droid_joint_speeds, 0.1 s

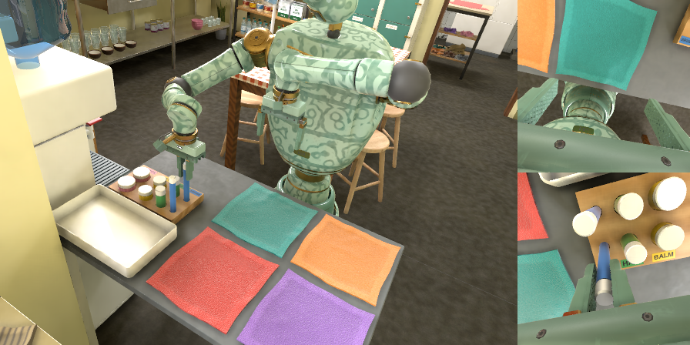R joints 60 40 -50 104 114 -135 100, 492 -233 132, 0 1 -100, -1 -100 -1, 17. L joints 123 11 -98 114 -98 93 -108, 348 -14 277, 0 0 -100, 0 -100 0, 110. Torso joints 279. Base. Camera 1213 346 816, -74 -35 -58, -49 86 11

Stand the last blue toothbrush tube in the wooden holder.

[-0.07, -0.01, 0.02, -0.02, -0.09, 0.05, -0.06, 0.88, 0.00, 0.00, 0.00, 0.00, 0.00, 0.00, 0.00, 0.00, 0.000, 0.000, 0.000, 0.00]
